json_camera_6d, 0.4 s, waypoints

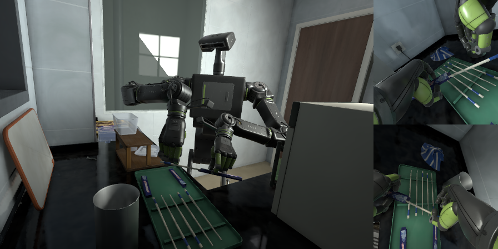R -30 116 607, -3 90 43, -13 42 -90, 7, tips 18 31 106, 18 63 108, 6 43 74, -10 40 66, -21 39 59. L 85 168 624, -32 94 -8, -8 5 100, 8, tips 18 -30 107, 18 -63 108, 7 -44 66, -10 -42 58, -21 -40 53. Base. Camera 1214, 7 -97 -23
{"right": {"position": [-0.030, 0.116, 0.607], "rotation": [0.991, 0.085, -0.107, -0.133, 0.422, -0.897], "gripper": 0.007, "thumb": [0.018, 0.031, 0.106], "index": [0.018, 0.063, 0.108], "middle": [0.006, 0.043, 0.074], "ring": [-0.010, 0.040, 0.066], "little": [-0.021, 0.039, 0.059]}, "left": {"position": [0.085, 0.168, 0.624], "rotation": [-0.944, -0.324, -0.059, -0.080, 0.053, 0.995], "gripper": 0.008, "thumb": [0.018, -0.030, 0.107], "index": [0.018, -0.063, 0.108], "middle": [0.007, -0.044, 0.066], "ring": [-0.010, -0.042, 0.058], "little": [-0.021, -0.040, 0.053]}, "base": [0.000, 0.000, 0.000]}

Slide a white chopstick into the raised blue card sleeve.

{"right": {"position": [-0.099, 0.095, 0.600], "rotation": [0.991, 0.085, -0.106, -0.132, 0.422, -0.897], "gripper": 0.007, "thumb": [0.018, 0.031, 0.106], "index": [0.018, 0.063, 0.107], "middle": [0.006, 0.044, 0.074], "ring": [-0.010, 0.040, 0.066], "little": [-0.021, 0.039, 0.059]}, "left": {"position": [0.084, 0.164, 0.619], "rotation": [-0.936, -0.344, -0.073, -0.095, 0.047, 0.994], "gripper": 0.000, "thumb": [0.018, -0.032, 0.105], "index": [0.019, -0.059, 0.106], "middle": [0.007, -0.044, 0.066], "ring": [-0.010, -0.042, 0.058], "little": [-0.021, -0.041, 0.053]}, "base": [0.000, 0.000, 0.000]}
